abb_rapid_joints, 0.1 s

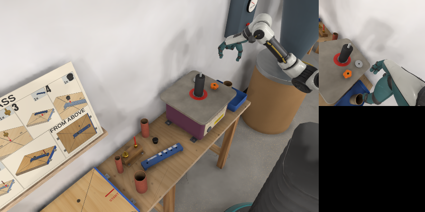R joints 30 38 102 43 -92 2, 527 -402 358, 1 0 -100, 99 13 1, 66, tips 14 6 124, 24 87 126, 6 87 125, -10 40 66, -21 40 59. Torso joints 453. Base. Camera 242 673 1099, 39 -58 -72, -84 -54 -2
MoveAbsJ [30.2,38.4,102.4,42.5,-92.0,1.7], vmax, fine, tool0;
g_MoveTo 66.2;
Set_thumb [14.5,6.1,124.2];
Set_index [23.7,87.1,125.5];
Set_middle [5.8,87.4,125.2];
Set_ring [-10.0,40.4,65.9];
Set_little [-21.2,39.6,59.0];
Set_torso [453.2];
Set_base [0.0,0.0,0.0];

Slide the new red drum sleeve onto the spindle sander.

MoveAbsJ [32.0,28.8,106.5,36.1,-98.5,-0.2], vmax, fine, tool0;
g_MoveTo 65.9;
Set_thumb [14.6,5.8,124.2];
Set_index [23.6,87.3,125.5];
Set_middle [5.8,87.3,125.2];
Set_little [-21.7,39.7,59.1];
Set_base [0.1,0.0,0.0];
